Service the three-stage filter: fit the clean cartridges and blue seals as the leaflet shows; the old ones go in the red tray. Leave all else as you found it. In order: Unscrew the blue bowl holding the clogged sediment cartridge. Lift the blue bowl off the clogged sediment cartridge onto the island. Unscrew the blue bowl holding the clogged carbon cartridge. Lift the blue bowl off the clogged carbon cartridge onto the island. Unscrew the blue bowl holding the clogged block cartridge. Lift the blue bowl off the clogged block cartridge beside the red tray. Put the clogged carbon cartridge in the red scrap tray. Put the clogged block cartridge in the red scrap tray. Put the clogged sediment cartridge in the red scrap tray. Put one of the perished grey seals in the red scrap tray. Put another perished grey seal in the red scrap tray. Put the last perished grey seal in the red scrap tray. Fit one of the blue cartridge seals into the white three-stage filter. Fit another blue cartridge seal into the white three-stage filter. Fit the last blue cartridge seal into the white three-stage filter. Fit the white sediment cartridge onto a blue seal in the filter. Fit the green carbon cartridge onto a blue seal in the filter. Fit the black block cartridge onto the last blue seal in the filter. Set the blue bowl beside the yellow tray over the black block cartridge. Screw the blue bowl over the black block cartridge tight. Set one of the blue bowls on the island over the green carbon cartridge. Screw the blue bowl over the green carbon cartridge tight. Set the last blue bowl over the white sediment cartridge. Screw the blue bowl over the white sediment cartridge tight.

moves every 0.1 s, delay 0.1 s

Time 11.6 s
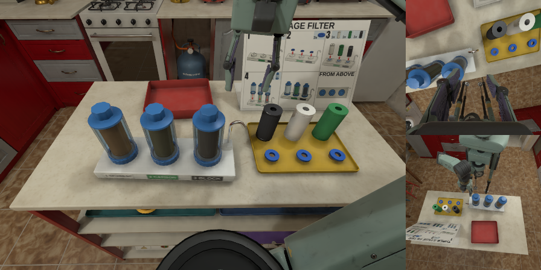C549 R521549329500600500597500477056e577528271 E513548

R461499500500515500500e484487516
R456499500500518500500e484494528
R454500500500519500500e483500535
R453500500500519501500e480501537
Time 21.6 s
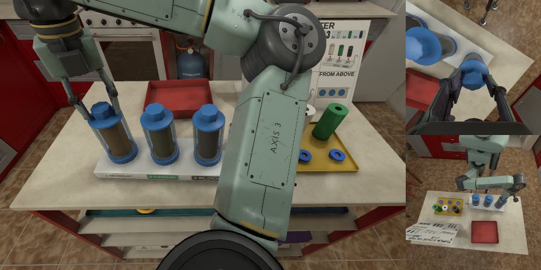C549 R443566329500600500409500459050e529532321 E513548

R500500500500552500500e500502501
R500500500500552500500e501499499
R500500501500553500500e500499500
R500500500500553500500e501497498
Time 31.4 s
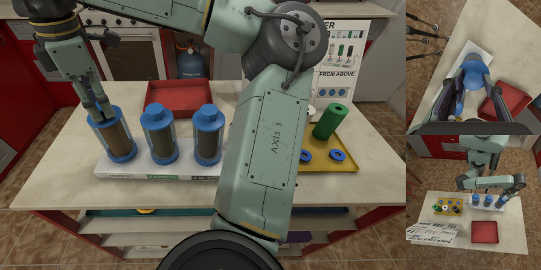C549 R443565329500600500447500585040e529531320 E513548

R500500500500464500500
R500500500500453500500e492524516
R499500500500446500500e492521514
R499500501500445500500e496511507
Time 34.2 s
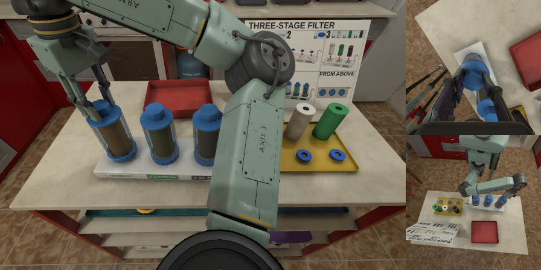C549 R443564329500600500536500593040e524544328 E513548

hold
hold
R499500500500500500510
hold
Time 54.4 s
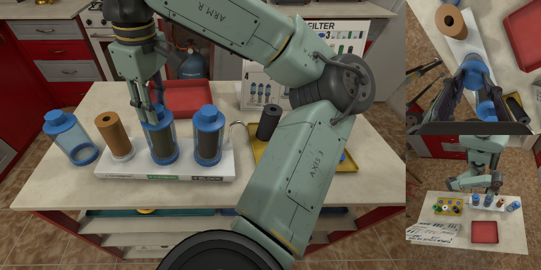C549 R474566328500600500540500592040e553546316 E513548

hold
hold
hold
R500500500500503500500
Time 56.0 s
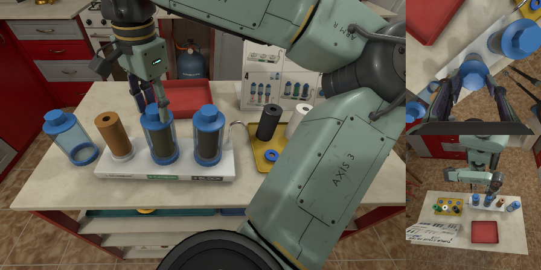C549 R474566328500600500576500435050e557532305 E513548

R500500500500554500500e500500500
R500500500500553500500e500501501
R500500500500552500500e501499498
R500500500500552500500e501500500
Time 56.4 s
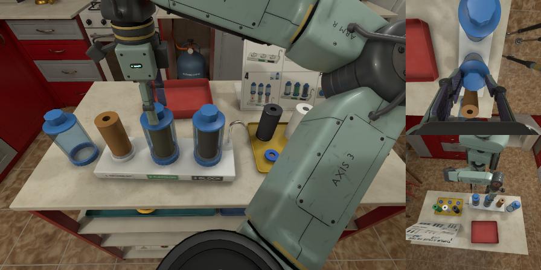C549 R474566328501600500497500400050e557531305 E513548

R500500500500552500500e500502502
R500500500500552500500e500503502
R500500500500553500500e500502501
R500500500500553500500e501498498
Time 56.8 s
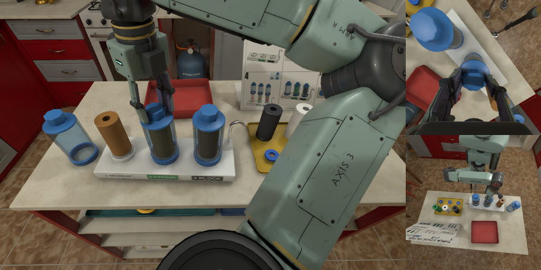C549 R474566328501600500435500424050e557532305 E513548

R500500500500553500500e501497497
R500500500500553500500e501499499
R500500500500552500500e501501500
R500500500500553500500e500503502
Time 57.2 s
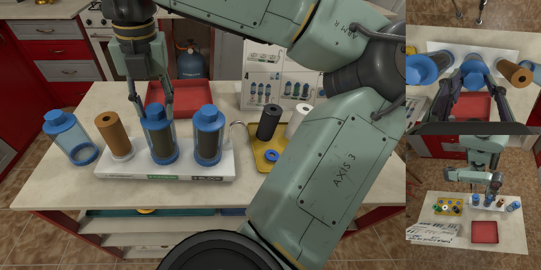C549 R474566328500600500400500502050e557531304 E513548

R500500500500553500500e500502501
R500500500500552500500e500499499
R500500500500552500500e501499499
R500500500500549500500e501493494
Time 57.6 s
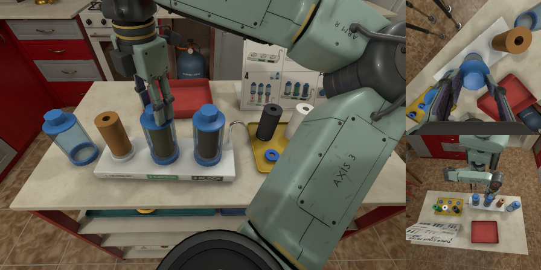C549 R474566328500600500431500572050e557531304 E513548

R500500500500531500500
hold
R500500500500502500500
hold
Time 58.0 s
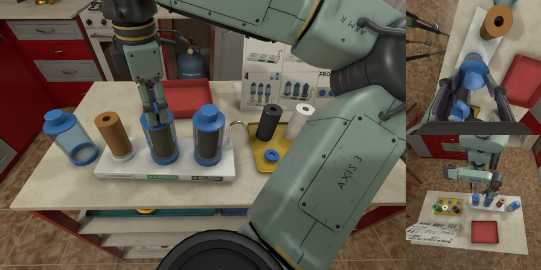C549 R474566328500600500462500593050e557529302 E513548

hold
R500500500500499500480
hold
hold
hold
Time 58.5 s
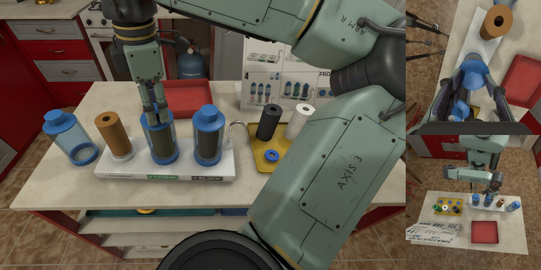C549 R474566328500600500462500592045e557529302 E513548

hold
hold
hold
hold
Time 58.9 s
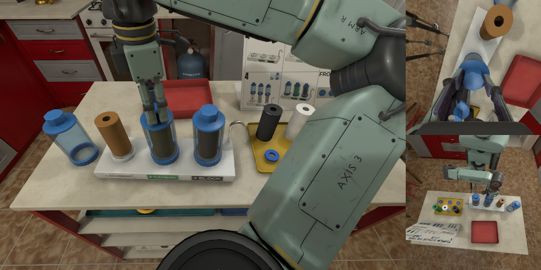C549 R474566328500600500462500592041e557529302 E513548

R500500500500498500500
R500500500500487500500
R500500500500472500500e499518515
R500500500500458500500
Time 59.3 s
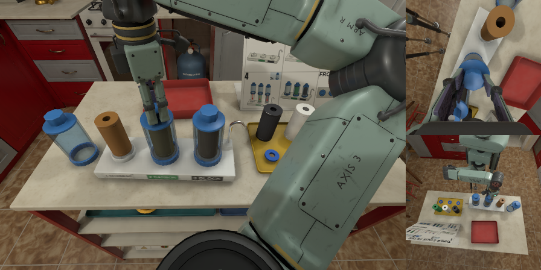C549 R474566328500600500455500589040e557530303 E513548

R500500500500450500500
R500500499500446500500e497519515
R500500499500444500500e498509507
R500500499500444500500e499504503
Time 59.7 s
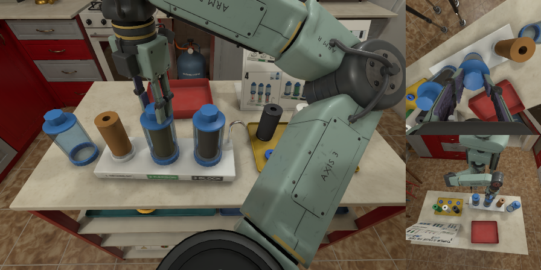C549 R474566328500600500408500539040e555539311 E513548

R500500499500444500500e500500500
R501500499500445500500e500498499
R501500499500444500500e501498498
R501500499500446500500e500499499
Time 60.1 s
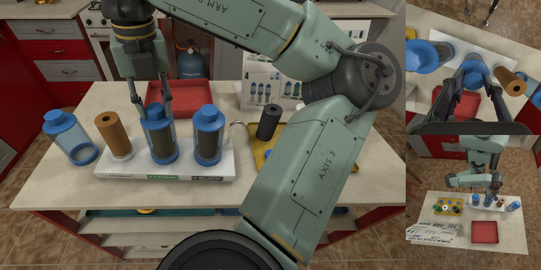C549 R474566328500600500405500468040e555540312 E513548

R501500500500444500500e499501501
R501500500500444500500e499503502
R501500500500445500500e500500500
R501500500500445500500e501496497
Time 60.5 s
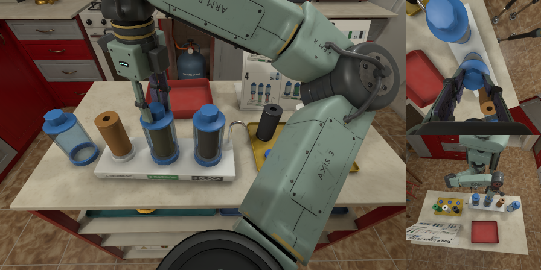C549 R474566328500600500468500405040e555541312 E513548

R501500500500445500500e501496497
R501500500500444500500e500501500
R501500500501445500500e500503502
R501500501501444500500e500500500
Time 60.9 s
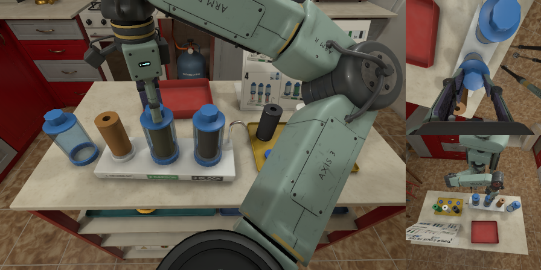C549 R474566328500600500547500412040e555540312 E513548

R501500501501444500500e502496496
R501500501501445500500e502498497
R501500501501444500500e501501500
R501500501501445500500e500502501
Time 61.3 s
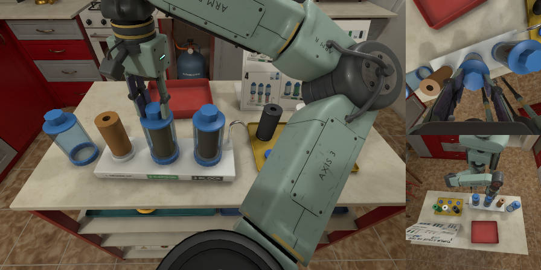C549 R474566328500600500597500475040e555540312 E513548

R500500501501445500500e501500499
R500500501500445500500e502497497
R500500501500446501500e499505503
R500500501500454501500
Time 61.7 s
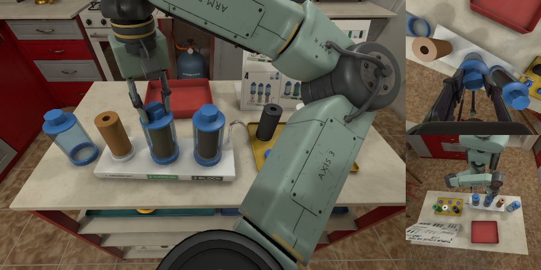C549 R474566328500600500584500554040e555540312 E513548

R500500501500464501500e497512509
R500500500500480501500
hold
R500500500500499500500
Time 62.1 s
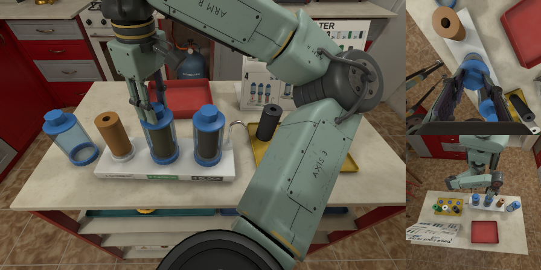C549 R474566328500600500547500588040e554544315 E513548

hold
R500500500500500500510
hold
hold
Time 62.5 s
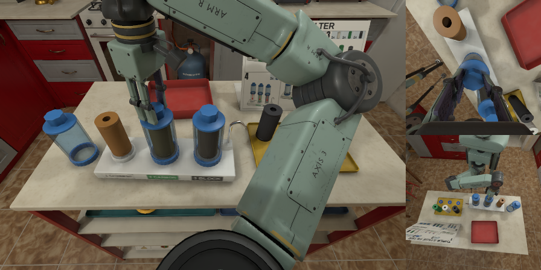C549 R474566328500600500545500590041e554544315 E513548

hold
hold
hold
R500500500500504500500
R500500500500522500500
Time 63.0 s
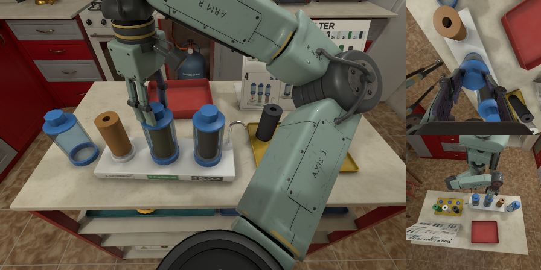C549 R474566328500600500545500589050e554544315 E513548

R500500500500541500500e508476480
R500499500500551501500
R500499500500552501500
R500500500500552500500e503482485
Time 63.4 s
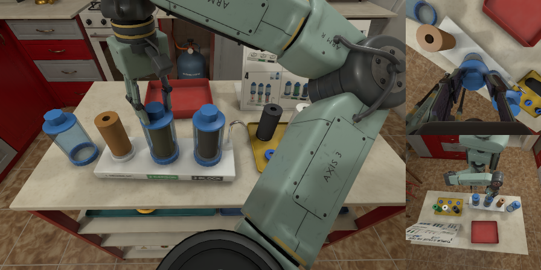C549 R474565328500600500583500556050e556536308 E513548

R500500500500553500500e501492494
R500500500500553500500e500501501
R500500500500552500500e500502501
R500500500500553500500e500500499
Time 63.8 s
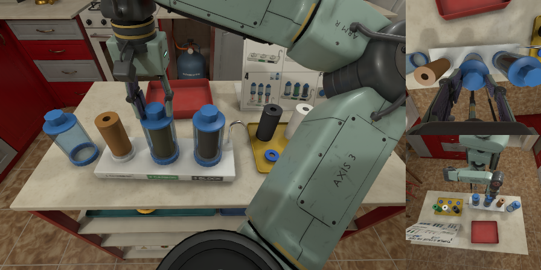C549 R474566328500600500600500492050e557532305 E513548

R500500500500553500500e500500500
R500500500500552500500e501501501
R500500500500554500500e501498498
R500500500500553500500e501500500
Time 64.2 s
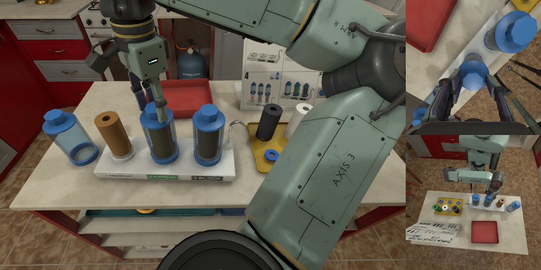C549 R474565328501600500558500418050e557531305 E513548

R500500500500553500500e500501501
R500500500500552500500e500503502
R500500500500552500500e500502501
R500500500500552500500e501499498
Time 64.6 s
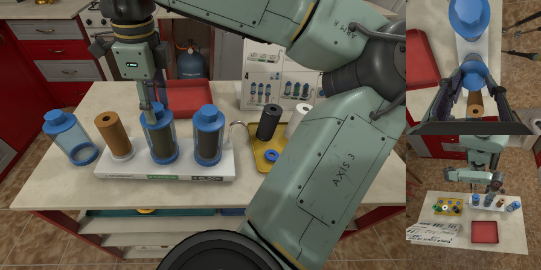C549 R474566328501600500483500402050e556531305 E513548

R500500500500552500500e501497497
R500500500500553500500e501500500
R500500500500553500500e501504503
R500500500500553500500e500503502
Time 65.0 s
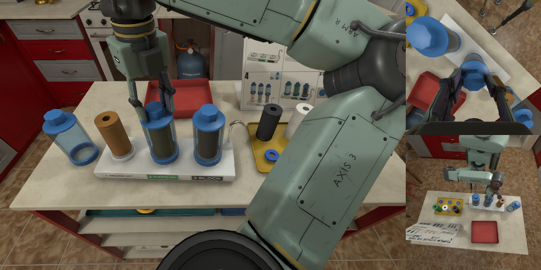C549 R474565328500600500419500442050e557531304 E513548

R500500500500552500500e501499499
R500499500500552500500e501497497
R500500500500553500500e500499499
R500500500500552500500e500501500
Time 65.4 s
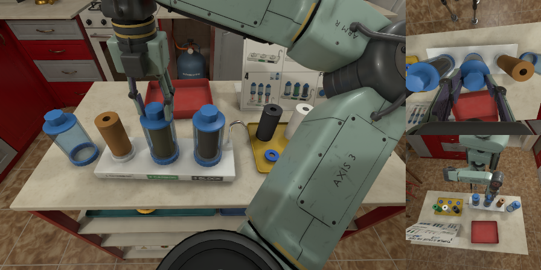C549 R474566328500600499401500517050e557531304 E513548

R500500500500553500500e500503503
R500500500500552500500e500497498
R500500500500549500500e501492492
R500500500500531500500
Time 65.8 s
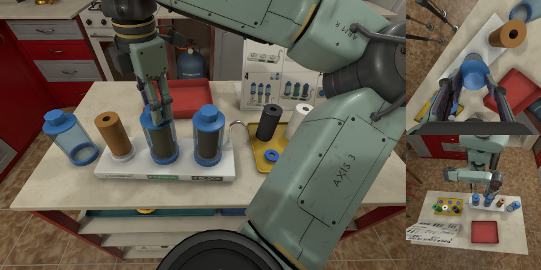C549 R474566328500600500442500581050e557531304 E513548

hold
hold
hold
R500500500500500500480
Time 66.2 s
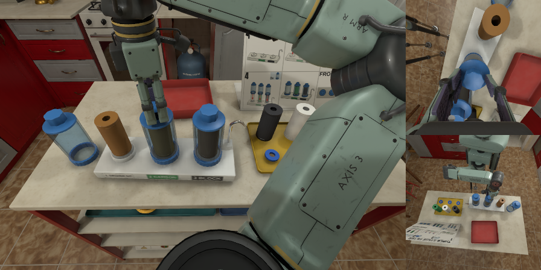C549 R474565328500600500466500594050e557528302 E513548

hold
hold
hold
hold
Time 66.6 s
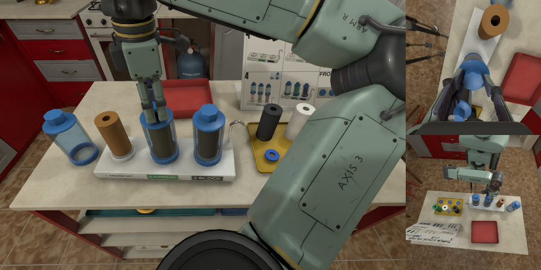C549 R474565328500600500466500594041e557528302 E513548

hold
hold
hold
R500500499500492500500e500507507
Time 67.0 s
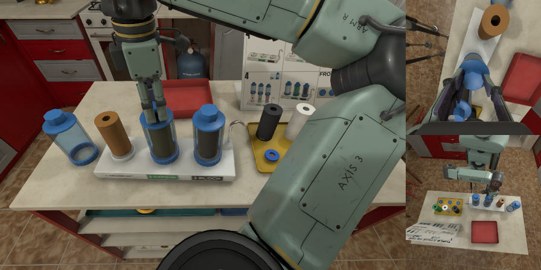C549 R474565328500600500466500594040e557528302 E513548

R500500499500479500500
R500500499500465500500
R500500499500452500500e496528523
R500500499500446500500e495526521
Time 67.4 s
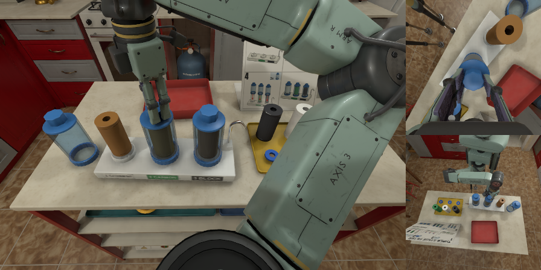C549 R474566328500600500434500576040e557534306 E513548

R501500499500444500500e496516513
R501500499500444500500e499504503
R501500499500443500500e500499499
R501500499500443500500e500498498
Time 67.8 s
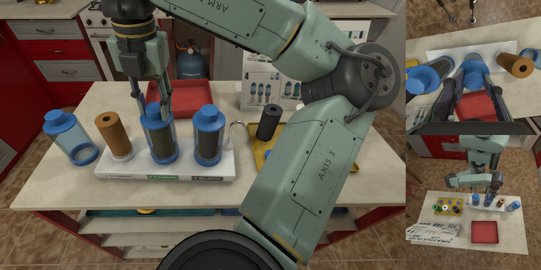C549 R474565328500600500400500503040e555540312 E513548

R501500499500444500500e500500500
R501500499500443500500e500498499
R501500499500443500500e500500500
R501500499500445500500e500501500
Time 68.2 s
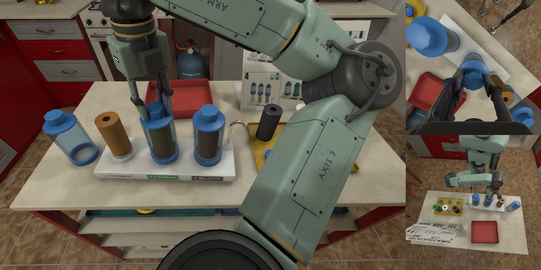C549 R474565328500600500430500428040e555540312 E513548

R501500500500444500500e500500500
R501500500500444500500e501497497
R501500500500444500500e501498498
R501500500500444500500e500503502
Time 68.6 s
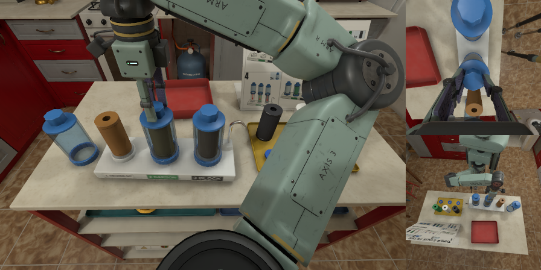C549 R474565328500600500495500400040e555539311 E513548

R501500500501443500500e500503502
R501500500501444500500e501501500
R501500500501443500500e502498497
R501500500501443500500e502499498
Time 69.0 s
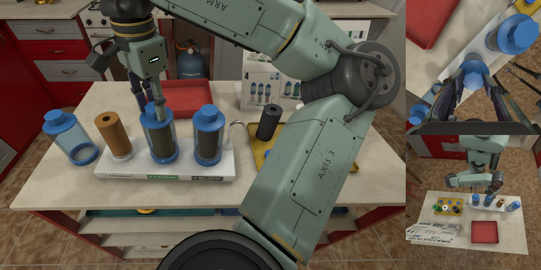C549 R474565328500600500570500428040e555540312 E513548

R501500500501443500500e501503501
R501500500500444500500e501501500
R501500500500444500500e502499498
R501500500500444500500e502499498
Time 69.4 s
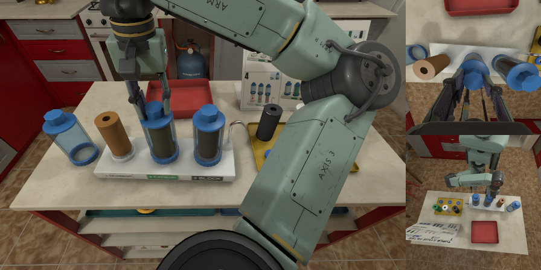C549 R474565328500600500600500504040e555540312 E513548

R501500500500443500500e499506504
R500500500500449500500e500505503
R500500500500458500500e499506504
R500500500500471500500
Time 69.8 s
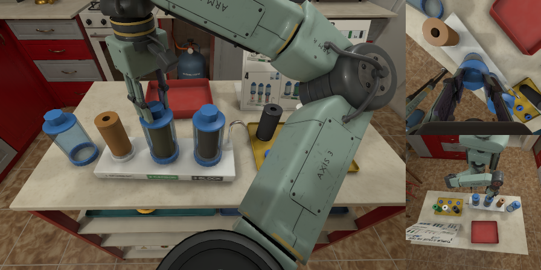C549 R474565328500600500560500580040e555541313 E513548

R500500500500487500500
hold
hold
R500500500500500500510
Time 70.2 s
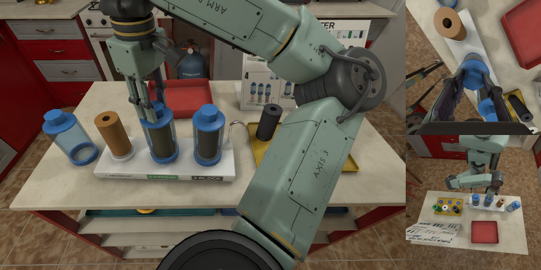C549 R474565328500600500545500589040e554543314 E513548

hold
hold
hold
R500500500500504500500
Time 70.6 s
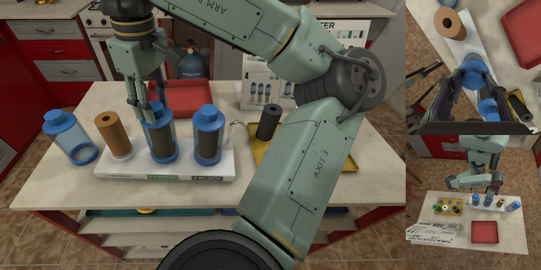C549 R474565328500600500545500589050e554543314 E513548

R500500500500522500500
R500500500500542501500e508477481
R500500500500552501500
R501500500500554500500
